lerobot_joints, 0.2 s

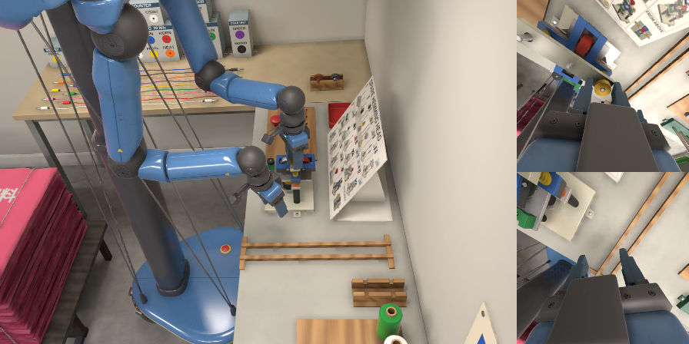R joints 0 -20 114 10 -83 -43, 354 -177 153, 19 18 -97, 68 -74 0, 60. L joints -37 10 93 0 -103 64, 413 -39 200, 0 0 -100, 44 -90 0, 37. Torso joints 834. Base. Camera 453 -1087 1175, -10 71 -69, 99 6 -9
{"right_j1.pos": 0.1, "right_j2.pos": -19.9, "right_j3.pos": 113.7, "right_j4.pos": 10.3, "right_j5.pos": -82.8, "right_j6.pos": -43.1, "right_grip.pos": 64, "left_j1.pos": -37.4, "left_j2.pos": 10.3, "left_j3.pos": 92.7, "left_j4.pos": 0.0, "left_j5.pos": -103.0, "left_j6.pos": 63.8, "left_grip.pos": 39, "t1.pos": 834.1, "forward.pos": 0.0, "left.pos": 0.0, "turn_left.pos": 0.0}

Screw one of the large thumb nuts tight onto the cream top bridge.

{"right_j1.pos": 0.1, "right_j2.pos": -19.9, "right_j3.pos": 113.7, "right_j4.pos": 10.3, "right_j5.pos": -82.8, "right_j6.pos": -43.1, "right_grip.pos": 64, "left_j1.pos": -37.4, "left_j2.pos": 10.3, "left_j3.pos": 92.7, "left_j4.pos": 0.1, "left_j5.pos": -103.0, "left_j6.pos": 91.7, "left_grip.pos": 39, "t1.pos": 834.1, "forward.pos": 0.2, "left.pos": 0.0, "turn_left.pos": 0.0}
